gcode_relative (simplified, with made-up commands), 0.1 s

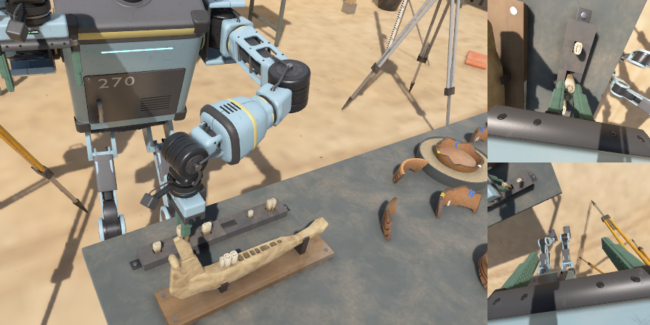R 326 -207 1162, 0 0 -100, 0 -100 0, 110. L 514 18 872, 0 0 -100, -99 -14 0, 16. Camera 1111 -160 1571, -69 36 -62, 38 92 11

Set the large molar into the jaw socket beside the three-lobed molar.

T2 G91 G1 X6.0 Y6.9 Z19.4 A0.0 B0.0 C0.0 S0.0
